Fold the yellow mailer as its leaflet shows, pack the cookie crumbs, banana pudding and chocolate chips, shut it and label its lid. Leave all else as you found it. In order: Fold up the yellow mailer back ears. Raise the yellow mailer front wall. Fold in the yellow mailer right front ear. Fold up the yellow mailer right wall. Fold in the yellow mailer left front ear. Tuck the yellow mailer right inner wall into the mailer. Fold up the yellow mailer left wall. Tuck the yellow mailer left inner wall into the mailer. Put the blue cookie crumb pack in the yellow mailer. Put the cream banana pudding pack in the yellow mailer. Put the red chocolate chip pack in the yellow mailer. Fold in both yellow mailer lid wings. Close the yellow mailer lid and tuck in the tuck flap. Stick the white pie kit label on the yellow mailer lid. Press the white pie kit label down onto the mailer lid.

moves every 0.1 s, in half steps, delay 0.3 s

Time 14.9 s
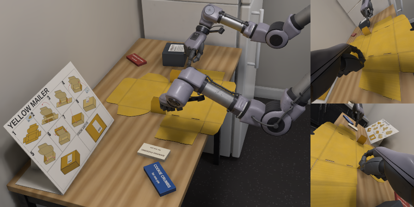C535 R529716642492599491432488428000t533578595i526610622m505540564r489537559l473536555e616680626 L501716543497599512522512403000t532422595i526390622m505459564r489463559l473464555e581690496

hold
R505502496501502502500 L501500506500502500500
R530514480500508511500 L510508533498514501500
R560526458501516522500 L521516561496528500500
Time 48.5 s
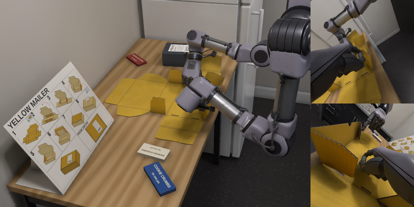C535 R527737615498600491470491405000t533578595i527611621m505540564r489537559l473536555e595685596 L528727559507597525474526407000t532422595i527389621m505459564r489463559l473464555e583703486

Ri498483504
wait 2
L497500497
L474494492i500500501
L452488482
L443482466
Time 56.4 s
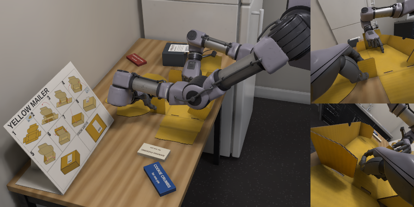C535 R527737615497600491470490405000t533578595i526610621m505540564r489537559l473536555e595685596 L483725578548586518479532408015t515472625i521444626m505440626r488439622l463412609e523674515

Lt500495500m500506500r500505500
Lt500495500r500505500
Lt500496498i500505498m500501499r501507500
Lt501489496i499509497m500501498r501506500
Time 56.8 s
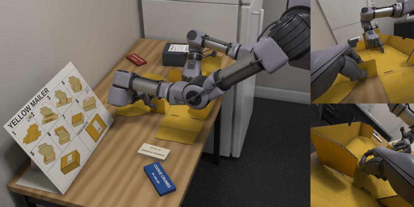C535 R527737615497600491470490405000t533578595i526610621m505540564r489537559l473536555e595685596 L483725578548586518479532408004t515467625i521449626m505447626r489445622l463412609e523674515

L502500499501500502500t502482492i499512495m500503497l500501500
L507496497506500513500t502480493r500504498
L516488493510500526500t502481493r500505498
L526484490513500534500
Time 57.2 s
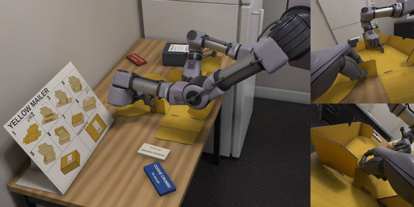C535 R527737615497600491470490405000t533578595i526610621m505540564r489537559l473536555e595685596 L483725577548586518479532408000t515465624i521451625m505449624r489450623l463412609e523674515

Ri499484505 L528484489514500535500
L528488489514500535500
L530488489514500535500t503481493
L531490490516502535500
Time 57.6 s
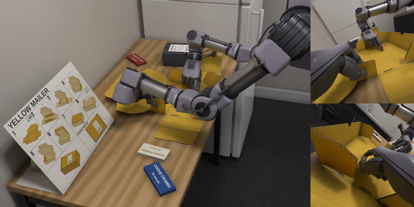C535 R527737615498600491470490405000t533578595i526610621m505540564r489537559l473536555e595685596 L485723576531592524472533410000t514465624i520452625m505450624r489450623l464416611e534687506

L533492490516502535500
L533494490516500535500
L533498490514500535500
L531502490514500535500
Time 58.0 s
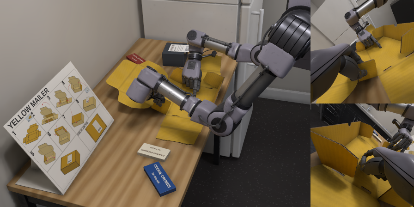C535 R527737615498600491470490405000t533578595i527611621m505540564r489537559l473536555e595685596 L490721574506594534463533413000t515465624i521452625m505450623r489451622l464416611e546695499

L531504490516500535500
L532508488516500535500
L534512487513502534500t504480493m500501500r500505498
L534518489510502526500
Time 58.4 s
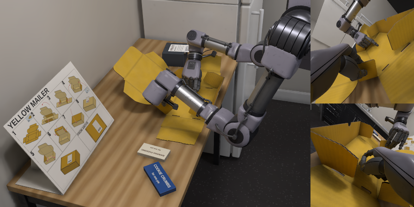C535 R527737615498600491470490405000t533578595i527611621m505540564r489537559l473536555e595685596 L496721572479587544454531417000t515465624i520452625m505450623r489451622l464416611e559700492

L536526488507500516500
Ri498483504 L538536487
L536542488
L525536491t508481493m500502499r500506497
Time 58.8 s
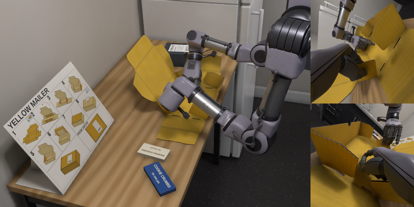C535 R527737615498600491470490405000t533578595i527611621m505540564r489537559l473536555e595685596 L501723570462577551447527419000t513465624i520452625m505450624r489451623l464416611e572703487

hold
Ri498483504
Lt510481493
R505512502509506500500i498482505 Lt511477491i499513494m500503498r501507496
